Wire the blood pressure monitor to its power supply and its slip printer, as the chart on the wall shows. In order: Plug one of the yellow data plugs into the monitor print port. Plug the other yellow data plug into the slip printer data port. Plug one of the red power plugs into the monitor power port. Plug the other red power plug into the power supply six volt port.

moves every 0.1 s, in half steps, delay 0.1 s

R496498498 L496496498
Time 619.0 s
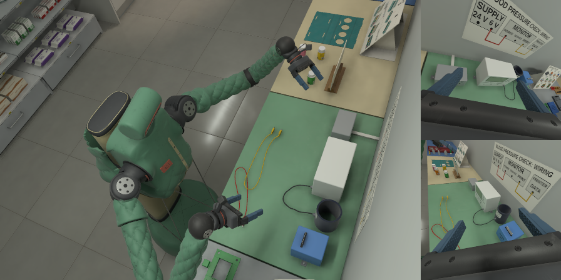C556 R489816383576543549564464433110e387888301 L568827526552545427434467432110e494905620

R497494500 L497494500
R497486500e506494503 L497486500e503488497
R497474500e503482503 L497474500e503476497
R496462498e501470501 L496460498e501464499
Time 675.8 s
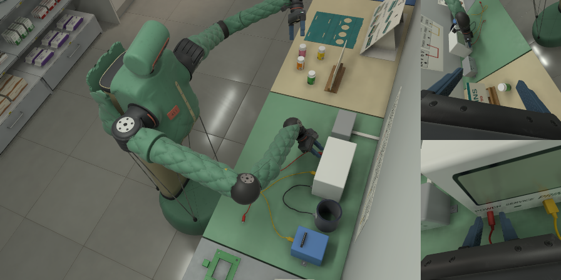C556 R574902481561574472458500409034e481810395 L560842620493563423464571561110e455868685

R462458509e503478503
R448460497499508499500e499476496
R437466477499516499500
R423484454500526500500
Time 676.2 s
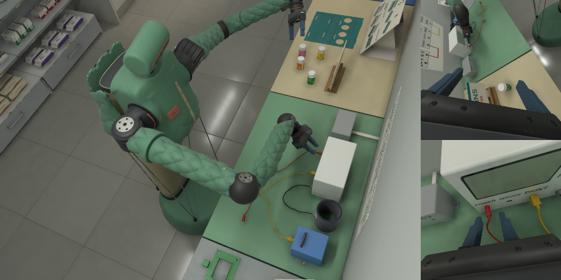C556 R566895481560574469455500411034e481806394 L560842620493563423464571561110e455868685

R418494437501534501500e479512470
R411504425500538500500e475516466
R406504422499540501500e473514463
R403506419499542501500e467522457
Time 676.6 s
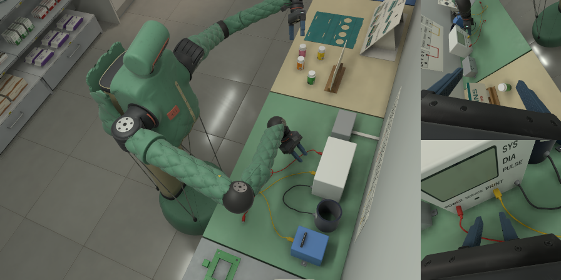C556 R549895468552574457435501424034e475806385 L560841620493563423464571561110e455867685

R406506422500542500500e464528457
R407508423500540500500e460526452
R406506422500540500500e459524457
R404508420499542501500e453528451
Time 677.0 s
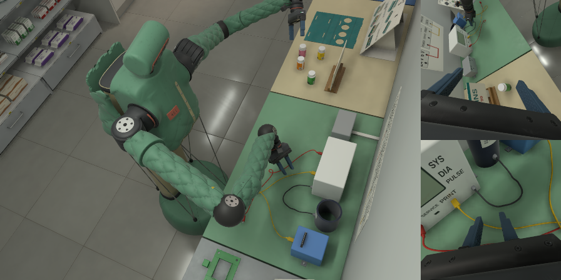C556 R527897451535574443415501448034e464811372 L560842620493563423464571561110e455868685

R404506420499542501500e449526449
R403508422499542501500e454506455
R403506422500542500500e457478458
R404506423500540500500e450488456
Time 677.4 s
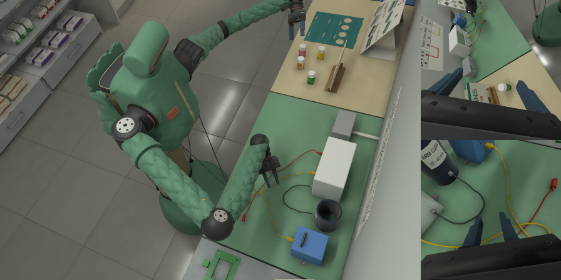C556 R511898437520574436404500471034e455813364 L560841620493563423464571561110e455868685

R405506424499540501500e439510451
R403508424500540503500e429522449
R404506426500540500500e423520449
R412506432500538500500e426518455
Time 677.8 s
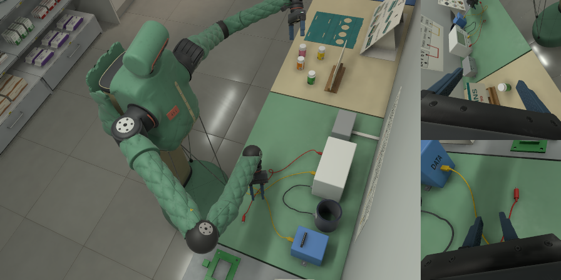C556 R491900421501574433400500498034e442813353 L560841620493563423464571561110e455868685

R419506439500536500500e429520460
R440502455500526500500e448508472
R462500472499516501500e472506485
R483498488
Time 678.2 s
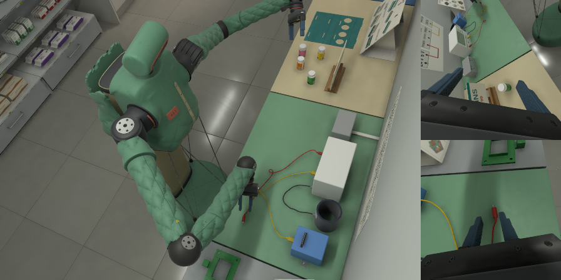C556 R477901410487574434402501520034e427816344 L560841620493563423464571561110e455868685

hold
R497498500
hold
hold
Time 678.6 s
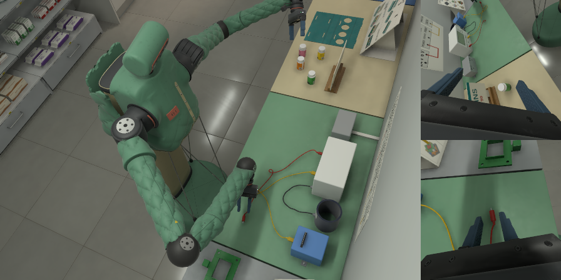C556 R476901410485574434402500522034e425816343 L560842620493563423464571561110e456868685

hold
R496510493501500499500
R496522487
R493534481
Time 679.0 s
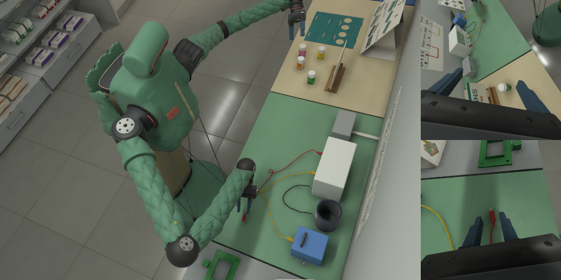C556 R476902409485574435402500522034e424816343 L560842620493563423464571561110e456868685

R492538480501498499500
R493534481
R496524490
R496516496
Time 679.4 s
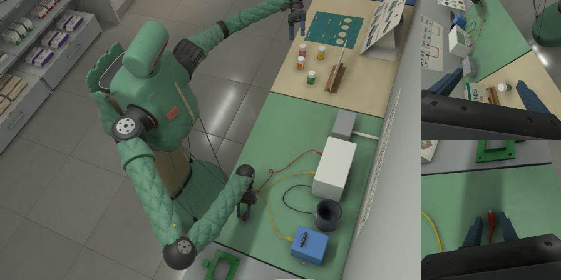C556 R475910405486575435402500521034e421820342 L560841620493563423464571561110e456868685

R496510498
R499502499
hold
R499498499500500500466
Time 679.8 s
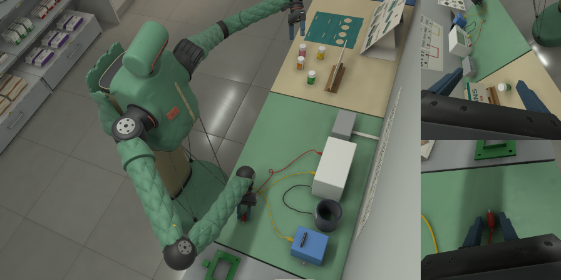C556 R475912405486575435402500521034e421821342 L560842620493563423464571561110e456868685

hold
R497498500
hold
hold
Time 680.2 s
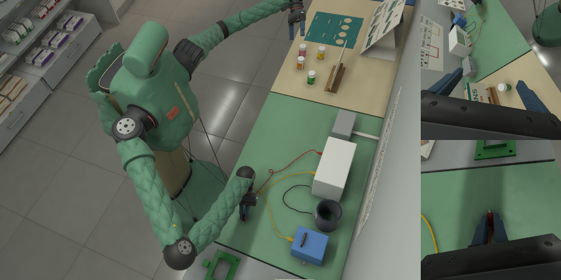C556 R475912405486575435402500521012e421821342 L560842620493563423464571561110e456868685

hold
R497488500e508490503
R497478500
R494470511500498500500
R490468527500494500500
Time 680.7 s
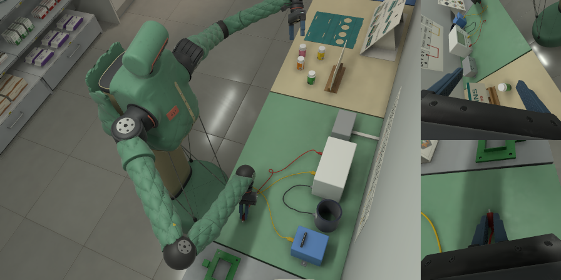C556 R475909405486575435402500521012e421819342 L560841620493563423464571561110e455867685

R485468556500486500500
R480474580500480500500e557506531
R481482599500476500500e577510543
R488484603500476500500e584516550
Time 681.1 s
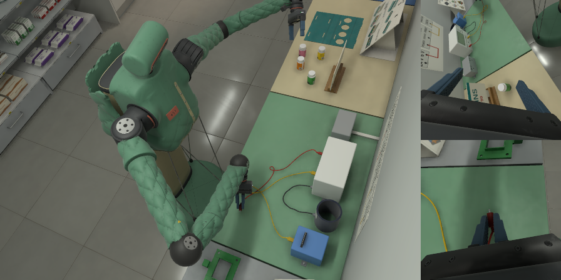C556 R472904418494575434401500510012e427819345 L560842620493563423464571561110e455867685

R502486606500474500500e593520563
R518490602500474500500e607494574
R535492600500474500500e618468586
R549492597500474500500e608474590
